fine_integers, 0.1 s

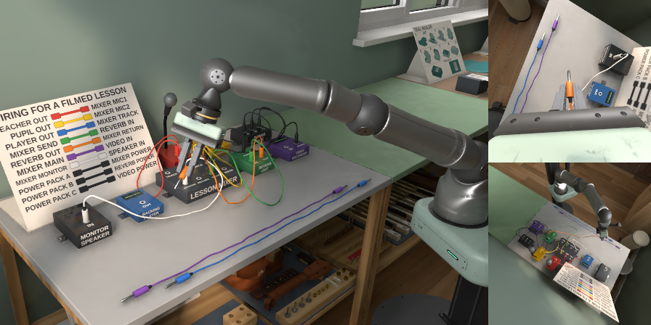R 810 -45 188, 36 12 -93, 78 -59 23, 13. Base. Camera 994 938 687, -28 -86 -43, -95 30 3
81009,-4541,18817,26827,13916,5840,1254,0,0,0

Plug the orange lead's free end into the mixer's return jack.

78457,-7671,20656,25817,15016,3992,0,5,-5,-5
